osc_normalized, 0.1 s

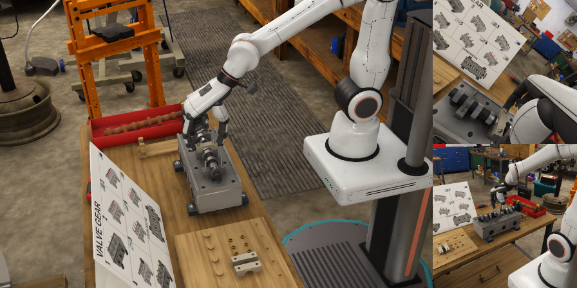R 539 -3 155, 0 0 -100, 100 0 0, 39, tips 20 25 177, 21 106 178, 9 64 89, -14 61 79, -31 59 72. Base. Camera 758 1172 958, -17 -81 -56, -97 24 -5

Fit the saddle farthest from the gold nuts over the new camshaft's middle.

[0.001, 0.002, 0.007, 0.000, 0.000, 0.000, 0.41, 0.000, 0.000, 0.000, 0.000, 0.009, 0.000, 0.000, 0.000, 0.000, 0.000, 0.000, 0.000, 0.000, 0.000, 0.000, 0.000, 0.000, 0.000]
